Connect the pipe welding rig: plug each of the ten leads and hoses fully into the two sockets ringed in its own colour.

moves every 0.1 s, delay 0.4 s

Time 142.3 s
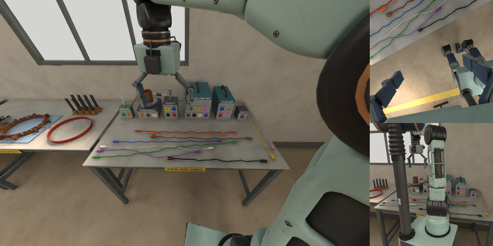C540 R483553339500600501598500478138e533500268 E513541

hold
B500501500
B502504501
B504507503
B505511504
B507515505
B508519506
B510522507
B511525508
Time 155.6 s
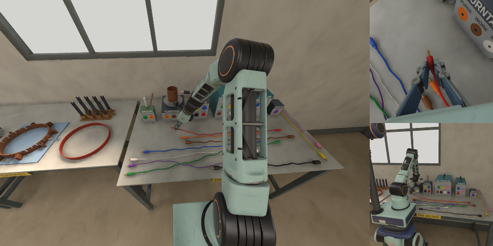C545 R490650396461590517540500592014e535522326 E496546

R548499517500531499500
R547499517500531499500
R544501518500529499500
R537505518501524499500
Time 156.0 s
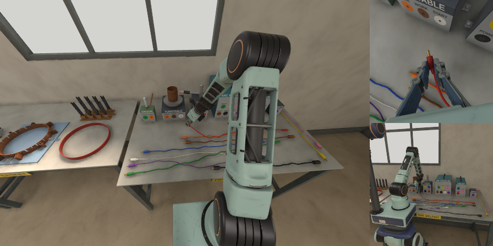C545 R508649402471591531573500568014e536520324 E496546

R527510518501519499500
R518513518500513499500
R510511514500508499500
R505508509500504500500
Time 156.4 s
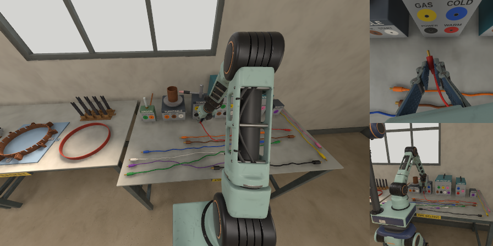C545 R529649410487591540596500529014e533520324 E496546

R501504504
hold
hold
hold
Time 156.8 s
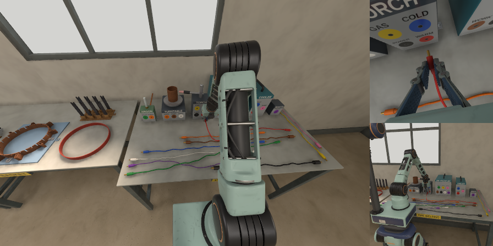C545 R538654417497591542600500508014e528526329 E496546

R499500505501501500500
R498500511
R498500512
R499500511
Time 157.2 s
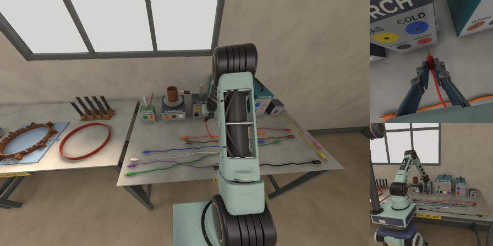C545 R538655418497591542600500507014e528527331 E496546

R499500508
R499499509
R499499510
R499500511501500500500e494507505
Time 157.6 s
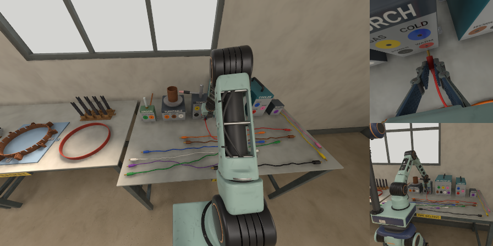C545 R538655422497590543600500506014e527529332 E496546

R499499512502500500500
R500498513503500500500
R500497515504500500500
R499496518505500500500
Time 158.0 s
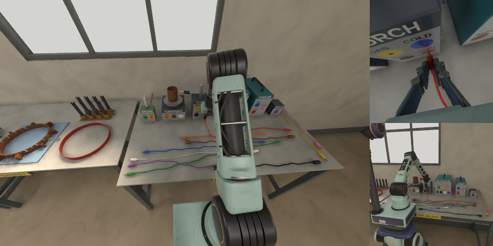C545 R537655426497591542600500506014e525531334 E496546

R499495518506501499500
R499495517
hold
hold
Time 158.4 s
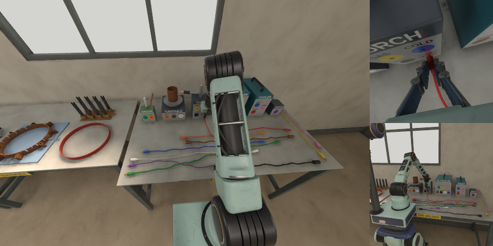C545 R537655428497590543600501506014e524533336 E496546

R500497509502500500500
R500499502499500500512
R500499500
hold
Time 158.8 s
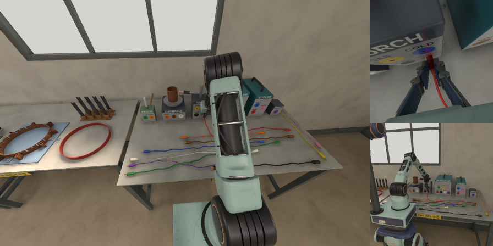C545 R537655429497590544600500506014e524533336 E496546

hold
hold
R499496497
R499490492500498500500
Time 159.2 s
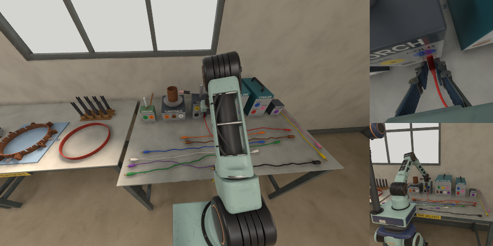C545 R537655428497591542600500506027e523533335 E496546

R498481481500494500500
R496476471499489500500
R491478465499481500500
R485486464499474500500
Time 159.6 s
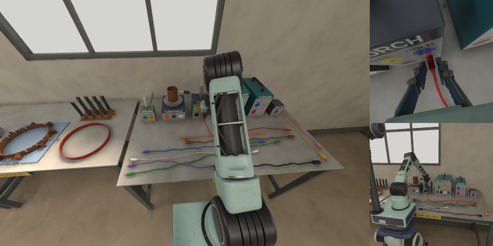C545 R537654427497590543600500506026e524531333 E496546

R479494468500470501500
R473501474500468501500
R471506478499467500500
R471507479499466500500e512505504
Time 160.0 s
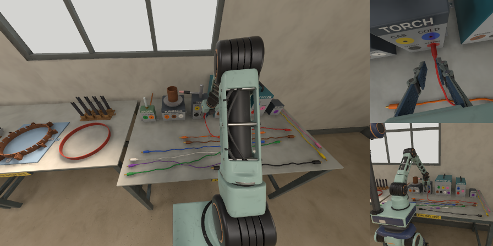C545 R534645415489590541596499527026e533519323 E496546

R472506479499467501500e509506506
R472507479499467501500
R472507479500467500500
R472507479500468500500
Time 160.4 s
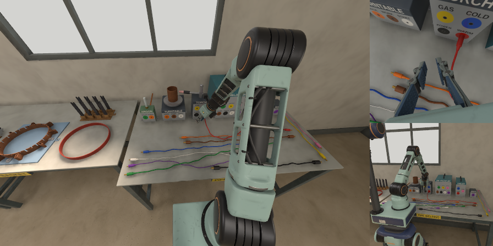C545 R524645405473590533577499564026e540518321 E496546

R474507481500470500500
R477508483499473501500
R484507487499481501500
R489505491500488500500
